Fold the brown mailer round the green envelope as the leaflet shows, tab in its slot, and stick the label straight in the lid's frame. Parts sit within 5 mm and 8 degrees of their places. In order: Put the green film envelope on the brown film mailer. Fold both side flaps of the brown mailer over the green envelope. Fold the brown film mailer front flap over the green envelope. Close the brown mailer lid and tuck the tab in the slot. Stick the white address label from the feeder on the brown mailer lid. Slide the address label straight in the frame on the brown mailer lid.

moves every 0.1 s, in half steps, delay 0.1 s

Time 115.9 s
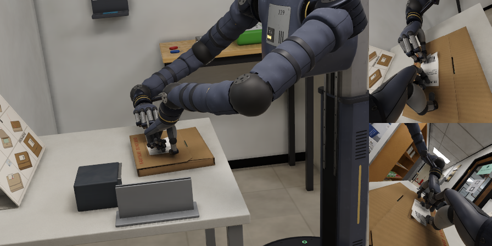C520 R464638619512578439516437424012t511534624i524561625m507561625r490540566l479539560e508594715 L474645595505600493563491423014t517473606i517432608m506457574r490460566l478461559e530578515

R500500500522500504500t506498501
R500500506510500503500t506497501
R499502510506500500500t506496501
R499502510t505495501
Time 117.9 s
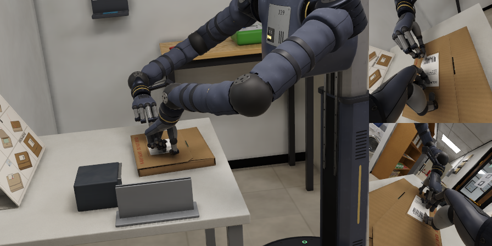C520 R463634623510587451518450415016t515530625i524561625m507561625r490540566l479539560e504586719 L475645596505600493563491423013t517473606i517433607m506457574r490460566l478461559e530579515

R493488511500500500500t500502500
Rt500502500
Li500501503
hold
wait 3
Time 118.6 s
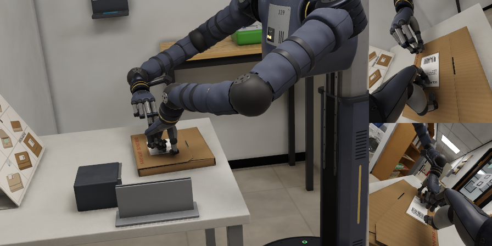C520 R462632626510587451518450415014t515532625i524561625m507561625r490540566l479539560e505584721 L475645596505600493563491423013t517473606i517434607m506457574r490460566l478461559e530579515

hold
R496500498
Li499500503
R498502498
hold
R501504510496500500500 L509520489
R507512537490502499500 L509510489i499500504
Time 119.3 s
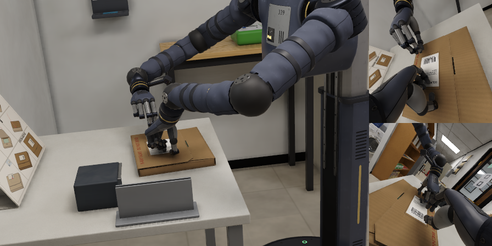C520 R462632625510587451518450415014t515532625i524561625m507561625r490540566l479539560e505584721 L475645595505600493563491423013t517473606i517434607m506457574r490460566l478461559e530579515

R514518555488502497500 L509502489489498491500
R517520562486502497500 L509496491481494484500
R514520555488502497500 L509496493478492480500i500500501e468472527
R509522541 L506496495478492480500
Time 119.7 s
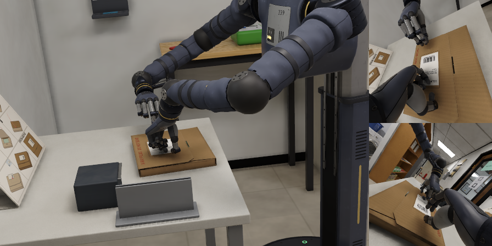C520 R465636637511581443515442420014t515532625i524561625m507561625r490540566l479539560e513584727 L477643594513598485564480426013t517473606i517433611m506457574r490460566l478461559e526575517

R504522524 L504498498481494484500i500500499
R501520510504500500500 L502502506487498489500i500500498
R502516502506500500500 L496504520
L493504538498500498500i500499499
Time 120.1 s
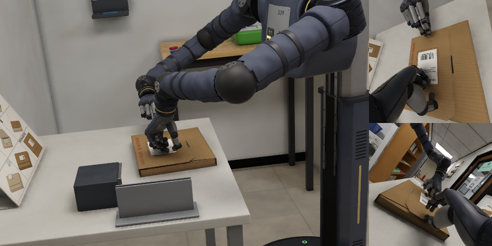C520 R466639642511581442515441421011t515535624i524561625m507561625r490540566l479539560e514584728 L478643594523594475564466431013t517473606i517434609m506457574r490460566l478461559e523572522

Rt500495501 L490504547
Rt500493501 L488504551i500498500
Rt500492502 L490504551
Rt500491502 L490504551
